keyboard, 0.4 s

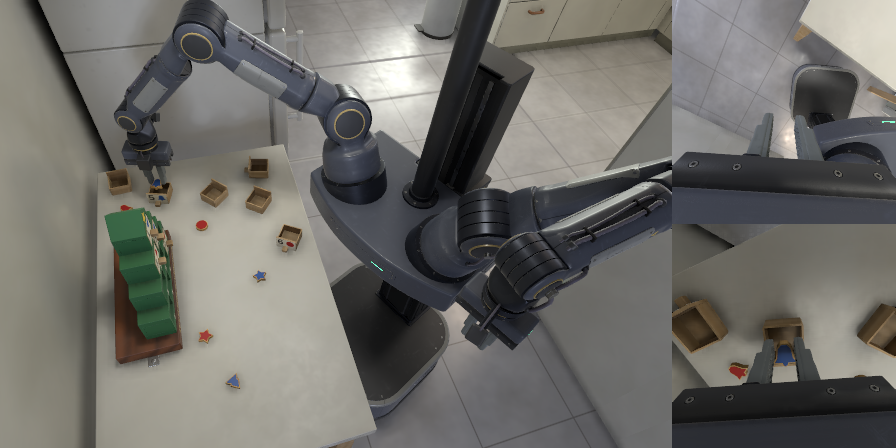R -425 951 847, 0 100 -1, 100 0 2, 23. L 287 717 316, 0 100 0, -68 0 73, 25. Base. Camera 1012, 5 80 60, 100 -7 0

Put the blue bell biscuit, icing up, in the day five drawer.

R> f26 i1 e1 x2
